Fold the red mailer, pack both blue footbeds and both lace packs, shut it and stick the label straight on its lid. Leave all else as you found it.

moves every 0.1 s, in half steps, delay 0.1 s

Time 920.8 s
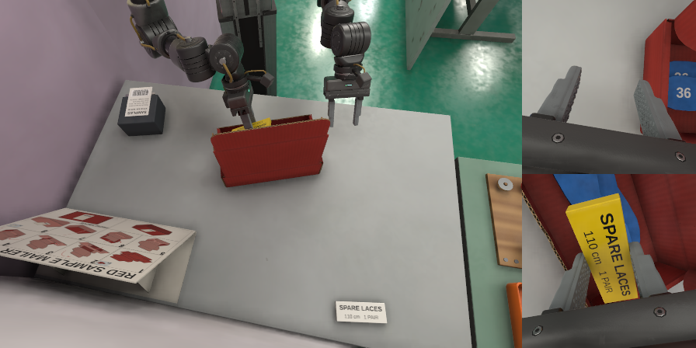C566 R484672359520590461496461408041e418644424 L549672361503582444400503499056e549645466

R500558460510496526500
R499566455513494532500
R497558465513496532500
R501546478513496532500
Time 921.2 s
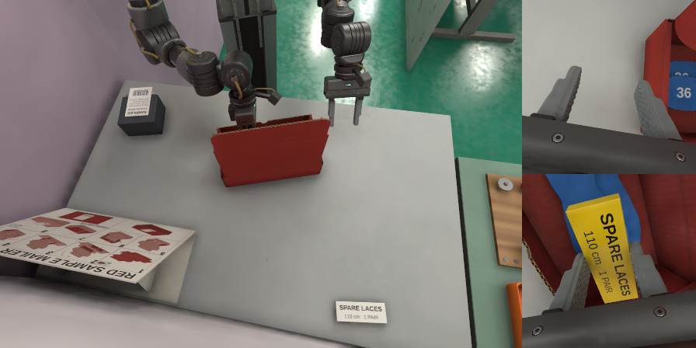C566 R484682353507594466503466406041e421641413 L549672360503583444400503499056e549645466

R500536488512494530500
R501532494507496519500
R499530496503498509516
R498518498
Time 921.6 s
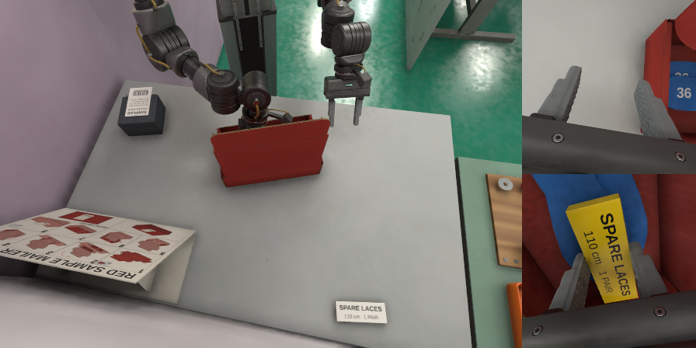C566 R485691350489596474512476404041e429637403 L549672361503582444400503499056e549645466

hold
R500500502
hold
hold
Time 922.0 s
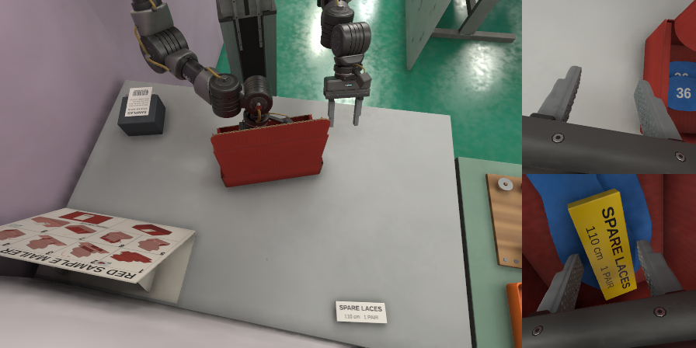C566 R484693349489596474513476404057e428637402 L549672361503583444400503499056e549645466

hold
hold
R500480502493494477500 L539498522503498492503
R497460506485488455500 L578498544506498485507
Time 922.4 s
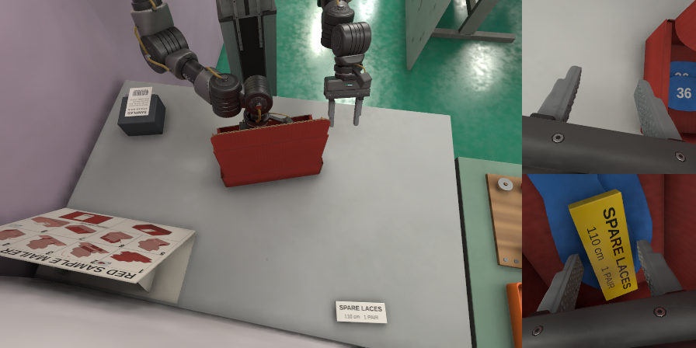C566 R484692349490596474513475404057e426638404 L549672361503583444400503499056e551645467

R486450512480492461500 L589496550507500479500e626482525
R481452517481500479500 L574494544506502475500e676464498
R473452520481506489500 L577498540504504472504e710438475
R456448526484512500500 L588500546506508471500e672430488
